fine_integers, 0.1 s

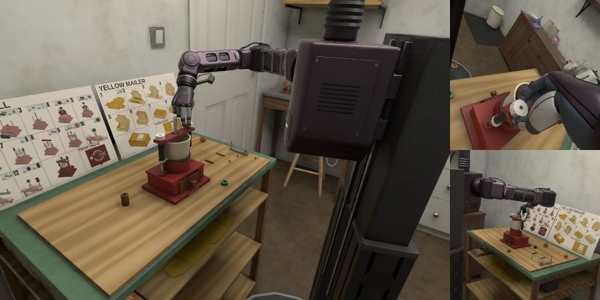R 428 -189 219, 0 3 -100, -15 99 3, 18, tips 13 23 104, 20 54 106, 5 52 105, -9 36 47, -18 35 43. Base. Camera 150 594 523, 17 -89 -43, -98 -21 5
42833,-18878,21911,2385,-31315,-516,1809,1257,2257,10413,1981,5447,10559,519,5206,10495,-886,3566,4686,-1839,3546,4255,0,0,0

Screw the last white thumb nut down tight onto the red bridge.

42516,-18888,22055,2112,-31345,-243,314,1547,3363,10115,1895,4609,10352,514,4964,10398,-905,3587,4661,-1807,3544,4251,2,12,0
